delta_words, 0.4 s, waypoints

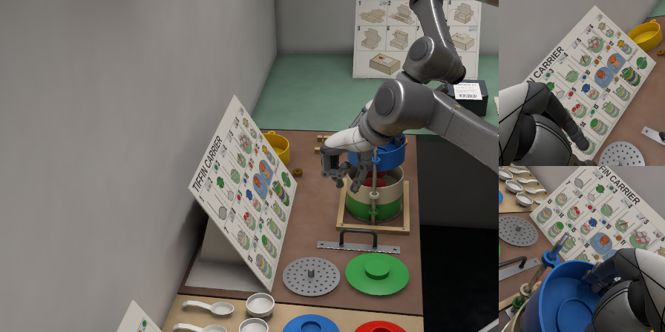R 257 773 1290, -1 100 1, -98 0 -19, 92, tips 11 4 136, 25 113 135, 6 112 136, -11 112 131. L 140 688 1018, 0 100 0, 81 0 -59, 6, tips 16 -35 134, 17 -66 136, 7 -47 80, -11 -43 72. Base. Camera 950, -4 53 85, 100 7 0

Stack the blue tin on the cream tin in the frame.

R down 43 tipaway 0 open 12t494455480i500500500m505528489r492515495 L right 0 close 1t500500500i500500500m500500499r500500500 B500500500
